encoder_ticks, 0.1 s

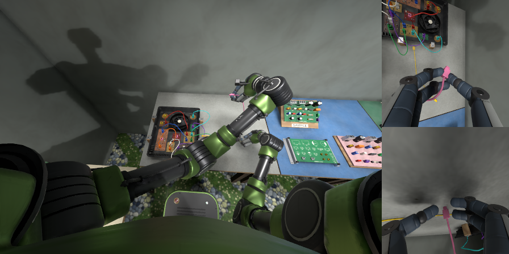R joints 25 -5 107 18 -60 -155, 512 -310 13, 27 47 -84, -77 63 11, 20, tips 0 -20 130, 12 17 130, -12 18 130. L joints -53 46 80 -57 -88 -154, 592 -183 324, 37 34 -86, 93 -7 37, 0, tips 0 10 146, 12 -11 145, -12 2 138. Torso joints 611. Base. Camera 102 2 802, 52 3 -85, 6 -100 0
2335,1992,3263,2248,1363,280,20,0,-20,130,12,17,130,-12,18,130,1448,2573,2958,1403,1052,294,0,0,10,146,12,-11,145,-12,2,138,611,0,0,2048

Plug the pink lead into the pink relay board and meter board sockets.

2335,1991,3263,2248,1364,280,23,0,-21,130,12,19,130,-12,19,131,1448,2572,2958,1404,1052,294,0,0,-10,136,12,14,131,-12,6,136,611,0,0,2048
